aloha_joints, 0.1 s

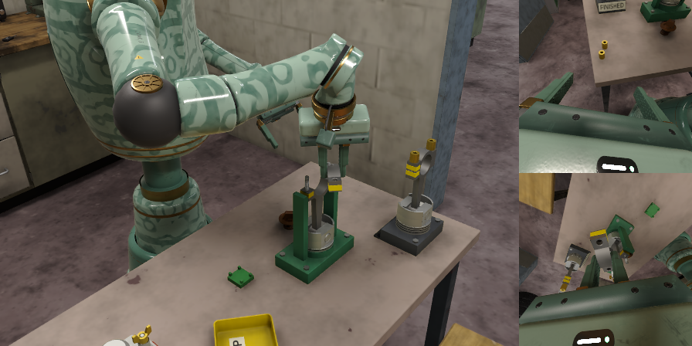R joints 37 74 -39 114 115 -101 -23, 378 -366 1077, 5 18 -98, -100 5 -4, 21. L joints -7 43 -32 103 84 -28 118, 346 169 875, 47 -67 -57, -87 -44 -20, 110. Torso joints 470. Base. Camera 249 -1158 1555, 0 86 -52, 100 -2 -4
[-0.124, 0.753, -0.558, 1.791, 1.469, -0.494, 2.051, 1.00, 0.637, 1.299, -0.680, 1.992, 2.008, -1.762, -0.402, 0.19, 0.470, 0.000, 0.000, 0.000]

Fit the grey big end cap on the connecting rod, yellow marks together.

[-0.124, 0.753, -0.558, 1.791, 1.470, -0.494, 2.050, 1.00, 0.663, 1.319, -0.681, 2.076, 2.008, -1.728, -0.179, 0.00, 0.470, 0.000, 0.000, 0.000]
